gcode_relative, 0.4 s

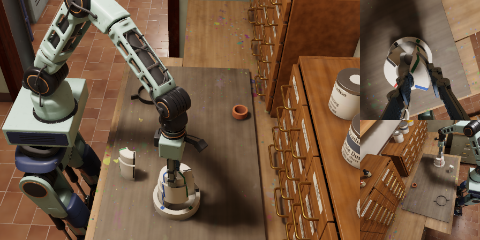R 446 -267 197, 0 0 -100, -14 -99 0, 33. Base. Camera 505 -1073 1204, -4 72 -70, 100 5 0

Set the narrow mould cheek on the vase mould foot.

G91 G1 X0.0 Y0.1 Z-34.2 A0.0 B0.0 C0.0 S0.0
